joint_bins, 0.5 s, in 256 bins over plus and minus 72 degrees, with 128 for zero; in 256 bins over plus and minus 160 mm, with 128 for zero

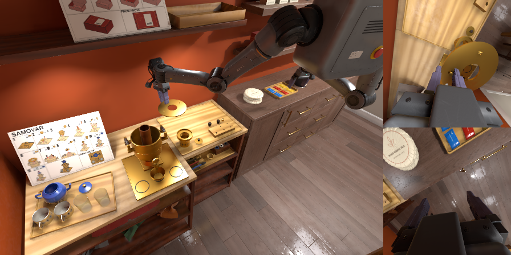R joints -15 6 -5 120 25 -96 -15, 367 -270 1066, 16 -1 -99, -7 -100 0, 94. L joints 27 23 54 60 -45 -110 -73, 388 632 1075, -18 -10 -98, -87 -45 21, 30. Torso joints 702. Base. Camera -565 763 1732, 71 -22 -67, -28 -96 3

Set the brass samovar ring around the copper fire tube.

128 128 128 128 128 128 128 255 124 150 137 111 120 133 105 53 128 128 128 128
